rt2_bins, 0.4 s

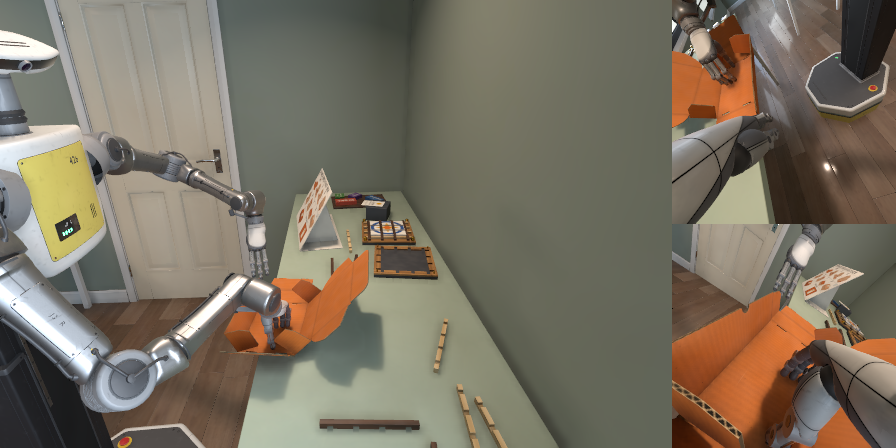R 529 78 798, 0 0 -100, 19 98 0, 74, tips 11 7 134, 25 95 135, 6 100 135, -11 100 131. L 431 489 842, -5 37 -93, -14 92 37, 40, tips 31 -105 101, 29 -155 104, 5 -166 110, -20 -157 105. Base. Camera 651 -824 1524, 7 92 -39, 100 -9 -2

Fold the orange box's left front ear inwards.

0 128 128 128 128 128 128 98 128 116 129 128 134 128 128 129 128 128 128 128 101 97 113 123 127 133 157 128 128 128 128 128 128 128 128 128 128 128 128 128 128 128
